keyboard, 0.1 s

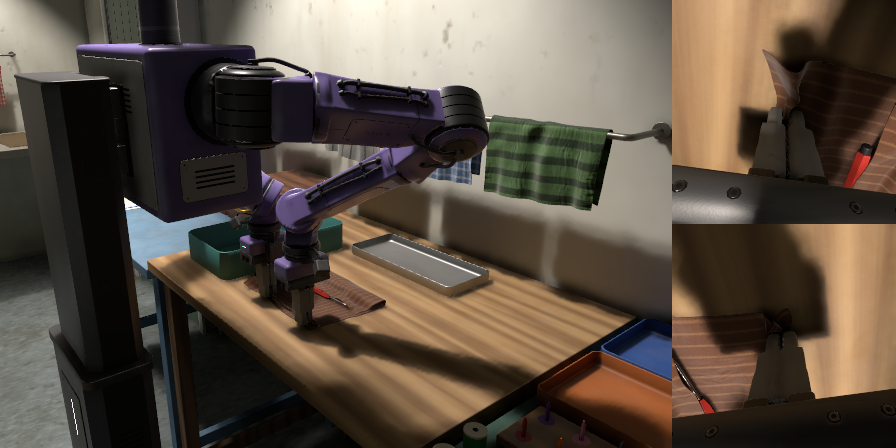R -68 523 1002, 0 100 -1, -79 0 -61, 3. L -150 523 1126, 0 100 -1, 79 0 61, 7. Base. Camera 536, 0 32 95, 100 1 0

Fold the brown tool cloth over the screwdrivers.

R> d1 r7 L> d1 r7 w1 x2
